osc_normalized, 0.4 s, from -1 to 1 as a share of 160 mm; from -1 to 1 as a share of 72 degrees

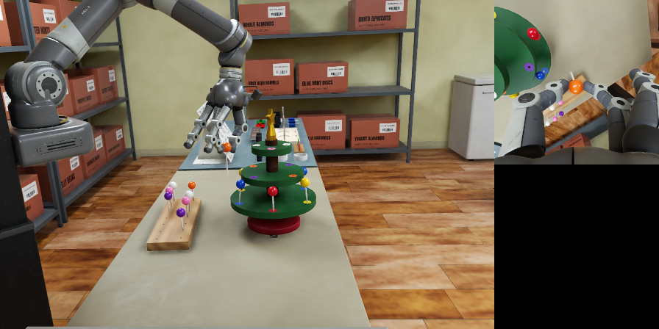R 413 -332 303, -19 -4 -98, -97 -13 20, 23, tips 0 -26 176, 30 100 173, 0 21 178, -30 111 169. Base. Camera -308 -1205 580, 65 71 -28, 73 -68 -4

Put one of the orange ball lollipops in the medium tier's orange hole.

[0.552, -0.303, 0.091, -0.005, -0.005, -0.040, 0.89, 0.000, 0.000, 0.000, 0.000, 0.000, 0.000, 0.000, 0.000, 0.000, 0.000, 0.000, 0.000, 0.000, 0.000, 0.000]
